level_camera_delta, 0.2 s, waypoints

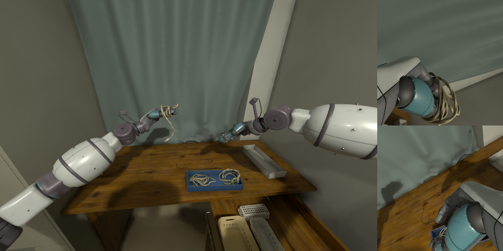R 175 320 555, -83 56 1, 30 42 86, 33, tips 21 31 153, 30 83 154, 6 87 154. L -85 197 631, 97 -26 -1, -1 0 -100, 0, tips 22 -51 155, 31 -63 155, 6 -58 153. Base. Head 0 24. Camera 770, 0 41 91, 100 0 0

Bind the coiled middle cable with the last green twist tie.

R463486511507489516501t500499500i500502501m500499500 L495484497500501504501t501478492i499512495m500503498 B500500500 E500500
